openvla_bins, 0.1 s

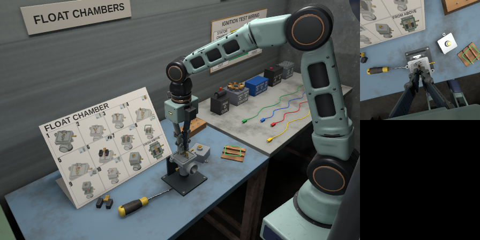R 10 91 945, 3 85 52, 74 -37 57, 8. Base. Camera 719, -3 -86 -52

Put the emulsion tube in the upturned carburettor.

129 128 128 129 157 145 0 128 128 128
